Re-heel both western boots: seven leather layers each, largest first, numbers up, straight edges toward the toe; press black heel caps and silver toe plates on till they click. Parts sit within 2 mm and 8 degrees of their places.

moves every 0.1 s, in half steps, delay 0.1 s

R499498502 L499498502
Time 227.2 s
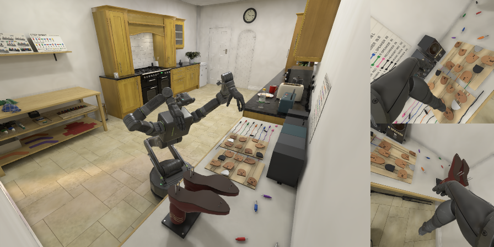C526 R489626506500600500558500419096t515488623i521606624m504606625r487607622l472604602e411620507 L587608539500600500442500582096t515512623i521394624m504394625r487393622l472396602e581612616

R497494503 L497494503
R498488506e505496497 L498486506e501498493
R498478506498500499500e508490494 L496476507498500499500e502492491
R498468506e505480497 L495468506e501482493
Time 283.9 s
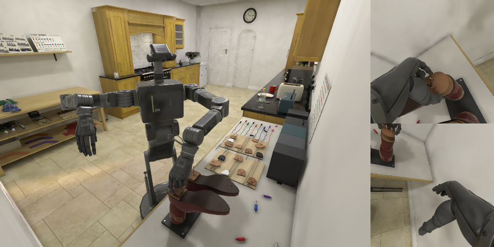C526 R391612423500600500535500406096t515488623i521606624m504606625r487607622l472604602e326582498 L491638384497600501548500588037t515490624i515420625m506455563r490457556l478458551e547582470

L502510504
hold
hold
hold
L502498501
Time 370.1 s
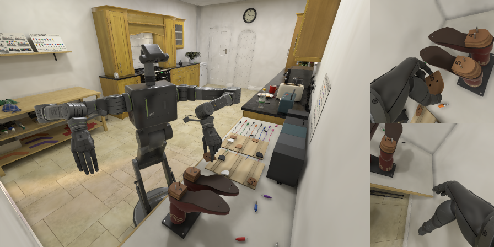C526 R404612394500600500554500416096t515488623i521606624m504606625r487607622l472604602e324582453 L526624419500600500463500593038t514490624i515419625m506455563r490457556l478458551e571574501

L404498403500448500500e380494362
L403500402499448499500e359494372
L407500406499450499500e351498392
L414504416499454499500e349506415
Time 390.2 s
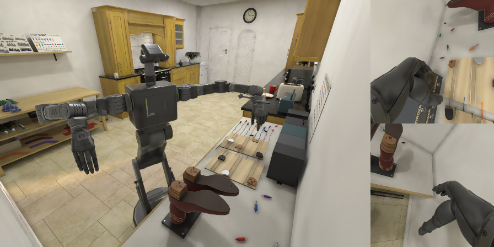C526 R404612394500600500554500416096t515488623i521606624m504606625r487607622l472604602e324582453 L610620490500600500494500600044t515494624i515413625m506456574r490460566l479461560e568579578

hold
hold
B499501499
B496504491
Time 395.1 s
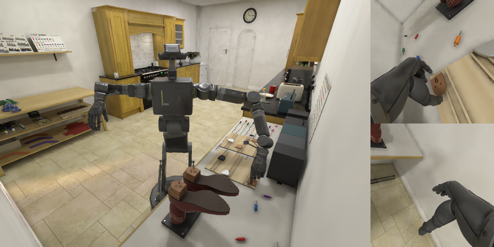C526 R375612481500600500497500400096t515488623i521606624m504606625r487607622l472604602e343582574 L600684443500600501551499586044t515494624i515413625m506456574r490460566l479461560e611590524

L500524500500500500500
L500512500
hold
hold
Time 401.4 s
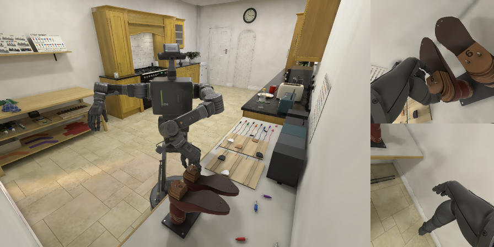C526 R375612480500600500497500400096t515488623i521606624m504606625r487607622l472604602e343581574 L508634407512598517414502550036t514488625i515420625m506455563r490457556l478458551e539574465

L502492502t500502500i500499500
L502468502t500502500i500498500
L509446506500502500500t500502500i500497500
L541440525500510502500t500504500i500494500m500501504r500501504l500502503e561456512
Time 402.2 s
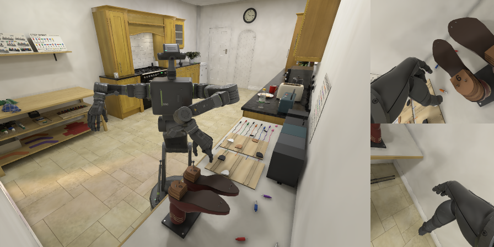C526 R375612480500600500497500400096t515488623i521606624m504606625r487607622l472604602e343582574 L525623417511598514422500563044t515494624i515413625m506457571r490459562l478460555e559563471

L615528576501530506500r500500502l500500502
L613534577501530506500m500500502r500500502
L611532579501530506500
L612532581501530506500l500500502
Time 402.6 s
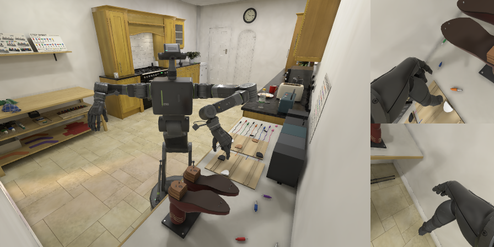C526 R375612480500600500497500400096t515488623i521606624m504606625r487607622l472604602e343582575 L552631435509599512440496580044t515494624i515413625m506457574r490459565l478460558e596568495

L610532583501530506500r500501501
L610534585501532506500l501500501
L607534586499532504500
L603534590499530504500l501501500
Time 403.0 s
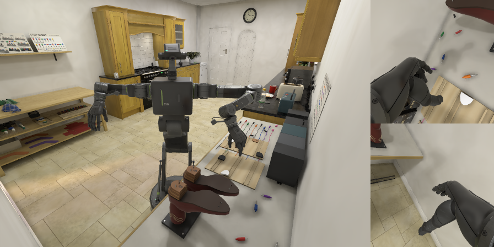C526 R375612481500600500497500400096t515488623i521606624m504606625r487607622l472604602e343582575 L571637450507599510458494591044t515494624i515413625m506457574r490460566l478460559e610575520

L600536593499530506500
L596534597499532506500e488546683
L592532596499532504500e471538667
L589534600499532504500e457526653
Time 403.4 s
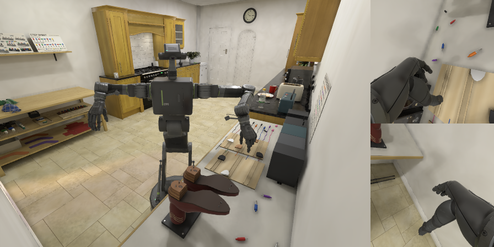C526 R375612481500600500497500400096t515488623i521606624m504606625r487607622l472604602e343582575 L592644470505600508480493598044t515494624i515413625m506457574r490460566l479461559e614585559

L588536604499532504500e450510632
L584534605499532504500e448504609
L582534609499532504500e449502589
L577532610499532504500e449514575
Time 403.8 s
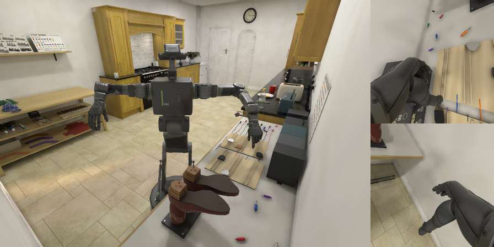C526 R375612481500600500497500400096t515488623i521606624m504606625r487607622l472604602e343582574 L610651492504600506502494600044t515494624i515413625m506457574r490460566l479461559e604588586

L575534614500532502500e452528559
L569534613498532502500e458532544
L566534614497532504500e467530531
L564534616499532504500e477532517
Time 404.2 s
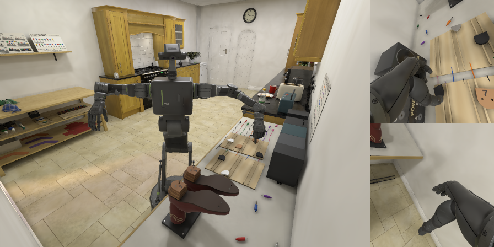C526 R375612481500600500497500400096t515488623i521606624m504606625r487607622l472604602e343581574 L627660520502600503527497596044t515494624i515413625m506457574r490460566l479461559e593594601

L564532618500534502500
L562532620500534502500
L558532615498532502500
L555530610500530502500
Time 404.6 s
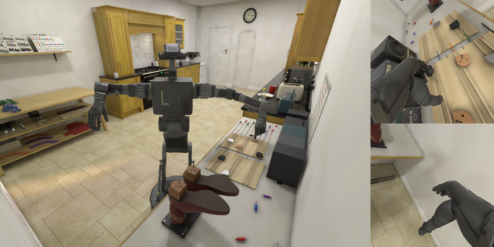C526 R375612481500600500497500400096t515488623i521606624m504606625r487607622l472604602e343581574 L638666542500600501546499589044t515494624i515413625m506457574r490460566l479461559e591599601

L549530597500526500500
L535532569502520500500
L520534538502512500500
L510520514502506498500
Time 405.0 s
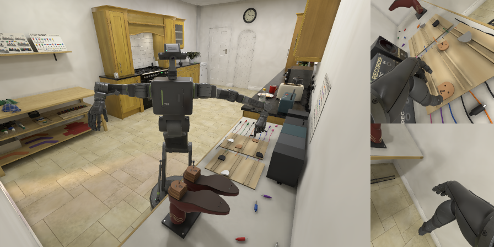C526 R375612481500600500497500400096t515488623i521606624m504606625r487607622l472604602e343581574 L647673560499600499560501580044t515494624i515413625m506457574r490460566l479461559e595602595

hold
hold
hold
hold
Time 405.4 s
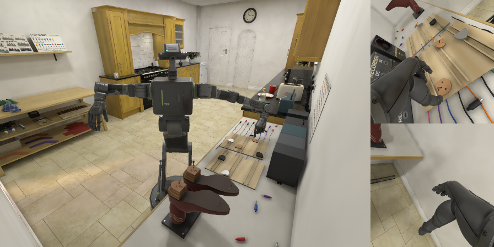C526 R375612481500600500497500400096t515488623i521606624m504606625r487607622l472604602e343581574 L648675561500600500561501579044t515494624i515413625m506457574r490460566l479461559e596603593

hold
L497500495
hold
hold
hold
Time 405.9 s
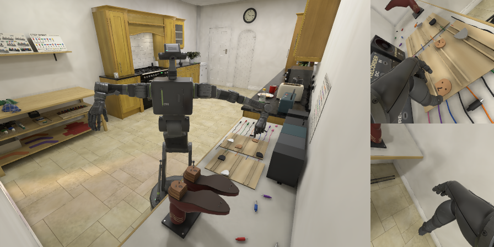C526 R375612481500600500497500400096t515488623i521606624m504606625r487607622l472604602e343581574 L648675561500600500561500579044t515494624i515413625m506457574r490460566l479461559e596603593

L498520500500504500500i500501500
L496540501502506500500t500495500i500506500m500500499r500500499
L496548499502506500500t500498500i500503500m500499500r500499500
L498544500t500498500i500502500m500499500
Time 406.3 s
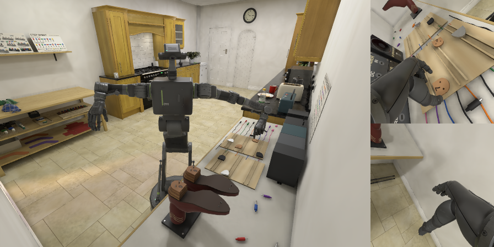C526 R375612481500600500497500400096t515488623i521606624m504606625r487607622l472604602e343581574 L647680561500600500563500578043t515493624i515414625m506457574r490460566l479461559e597605591

L500536500t500493500i500506500m500500499r500500499l500499499
L498524500t500499500i500502500m500501500r500500501l500500501
L498510498i500499500l500500501
Lt500502500m500500501r500500501l500500501
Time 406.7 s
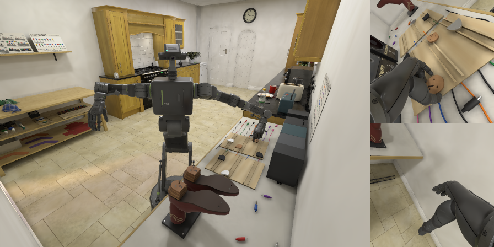C526 R375612481500600500497500400096t515488623i521606624m504606625r487607622l472604602e343581574 L647688561499600500564500577035t515488624i515420625m506457574r490460566l479461559e597610587

hold
Li500497500
hold
L498500500t500498500i500501500
L498502500498500500500t500494500i500506500m500500498r500500498l500500499
Lt501491500i501510500m500500497r500500497l501500497
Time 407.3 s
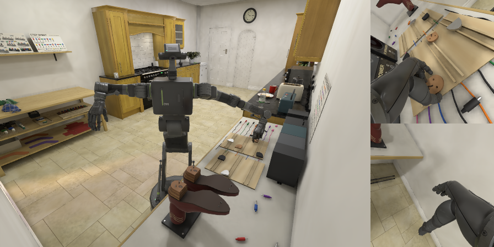C526 R375612481500600500497500400096t515488623i521606624m504606625r487607622l472604602e343581574 L647688562500600500564500577037t515489624i515417625m506456574r490460566l479461560e597610587

L500504500500500500500m500500497r500500497
Li501506500m500500497r500500497l501499497
Lt500492499i500506499m500500497r500500497l500500498
Lt500493499i500505499m500500497r500500497l500500498
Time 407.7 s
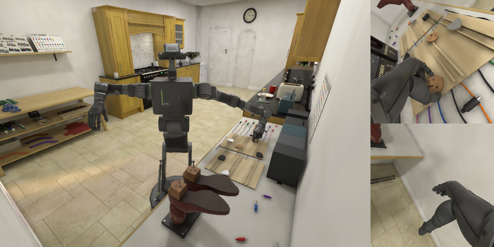C526 R375612481500600500497500400096t515488623i521606624m504606625r487607622l472604602e343581574 L647688562500600500564501577030t515485625i515424625m506456571r490460563l479460556e598610586

Lt500495500i500504500m500500497l500500498
Lt500496500i500502500r500499499l500499499
Lt500497500m500500501l500499500
Li500501500r500499501l500500501
Lm500500502r500500502l500500502
L498502498
L498500498
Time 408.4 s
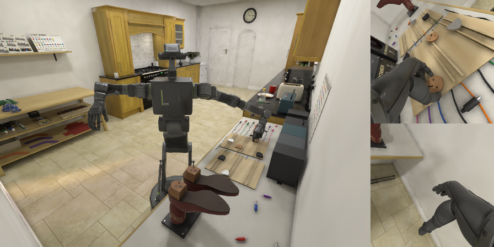C526 R375612481500600500497500400096t515488623i521606624m504606625r487607622l472604602e343581574 L647688562500600500564500577029t515485624i515424625m506456569r490459561l478460555e598610586

L500498498
L500496498m500500501
L498496498
L498494498
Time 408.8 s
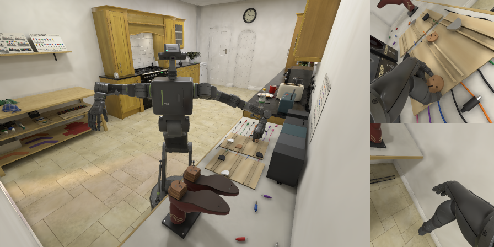C526 R375612481500600500497500400096t515488623i521606624m504606625r487607622l472604602e343581574 L648688562500600500564501577030t515485624i515424625m506456570r490459562l478460556e597610587

L498492500
L498490498
L498486498
L501480496
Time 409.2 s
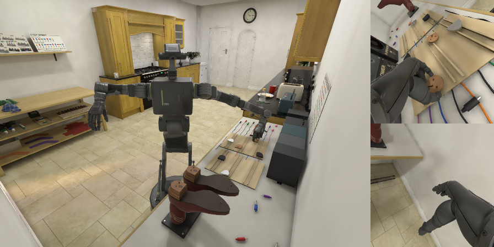C526 R375612481500600500497500400096t515488623i521606624m504606625r487607622l472604602e343581574 L647687562499600500564501577030t515485624i515424625m506456570r490459562l478460556e597610587

L512482490500496500500
L523488483500492500500
L532494475500488502500
L537498472500486502500
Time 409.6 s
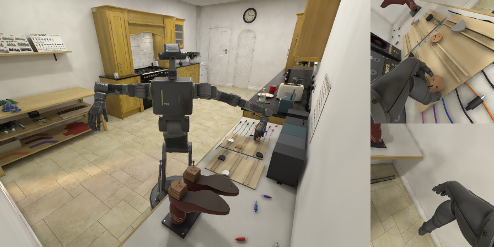C526 R375612481500600500497500400096t515488623i521606624m504606625r487607622l472604602e343581574 L650684560499600499562501579030t515485624i515424625m506456570r490459562l478460556e599609586

L537502474500488500500
L532506479500490498500
L518512487500494498500
L507516495
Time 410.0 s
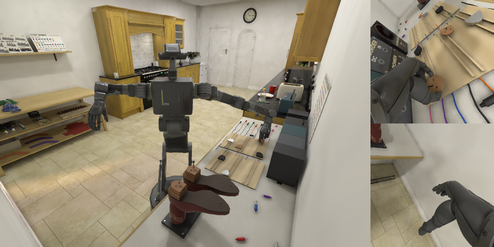C526 R375612481500600500497500400096t515488623i521606624m504606625r487607622l472604602e343581574 L657685555499600499555502584030t515485624i515424625m506456570r490459562l478460556e604610573

L498510498
L498502500500500500500
hold
hold
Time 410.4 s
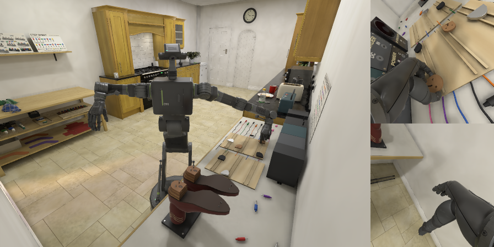C526 R375612481500600500497500400096t515488623i521606624m504606625r487607622l472604602e343581574 L658687555499600499554502584030t515484624i515423625m506456570r490459562l478460556e606611567

hold
Lt499494499i501507499
Lt499492499i501509499m500500497r500499498l501500498
L497488495t499491499i501510499r500500497
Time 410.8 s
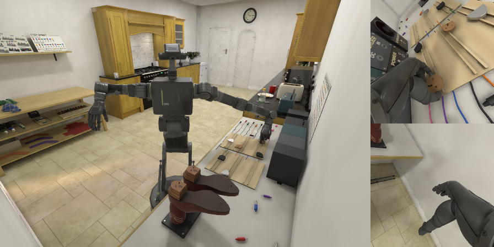C526 R375612481500600500497500400096t515488623i521606624m504606625r487607622l472604602e343582574 L658687555499600499554502584029t515484624i515424625m506456570r490459562l478460556e606611566

L493468491t501491499m500500497l501499498
L481456483m500500497r499500497l500499498
L465458468m500500497l500500498
L451464455
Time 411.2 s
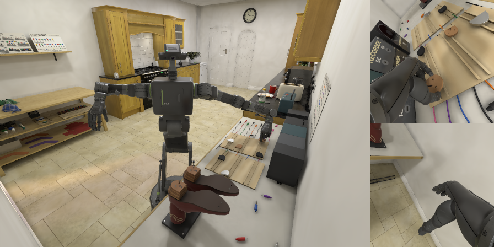C526 R375612481500600500497500400096t515488623i521606624m504606625r487607622l472604602e343582574 L656681552499600499554501584029t514484624i515424625m506456566r490459559l479459553e603609577

L443466442m500499498r500499498l500499498
L427462425500502500500e465502553
L411458411e466502547
L404456405498502500500
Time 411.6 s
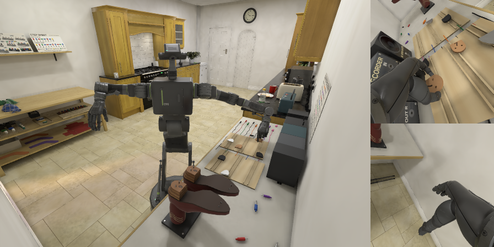C526 R375612481500600500497500400096t515488623i521606624m504606625r487607622l472604602e343581574 L643674539499600500554501584029t515484624i515425625m506455564r490458556l478458551e596608591

L404456405498504502500m500500499r500499499
L400456403
L402456403
L402456403500502502500
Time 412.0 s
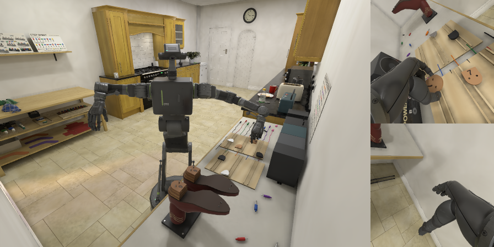C526 R375612481500600500497500400096t515488623i521606624m504606625r487607622l472604602e343582574 L623665520499600499556501583029t515484624i515425625m506455563r490457556l478458551e592606597

L404456403
L404458405498502500500e525492470
L406458406498504500500e531494458
L404456403e540490444
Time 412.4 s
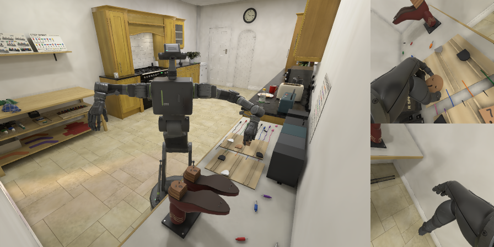C526 R375612481500600500497500400096t515488623i521606624m504606625r487607622l472604602e343582574 L602656500499600499557501582029t515484624i515425625m506455563r490457556l478458551e597603592

L404456403500502502500
L404456405
L404456405500502502500
L404456405e543460387
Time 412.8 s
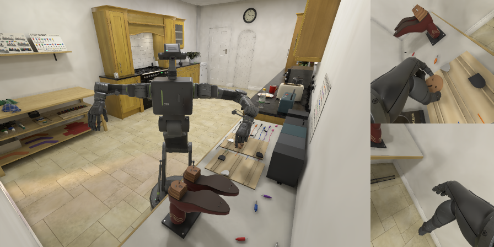C526 R375612481500600500497500400096t515488623i521606624m504606625r487607622l472604602e343582574 L580646478499600499559501581029t515484624i515424625m506455563r490457556l478458551e609596572

L406458406498502500500
L408456406
L404456405500502500500
L404456403
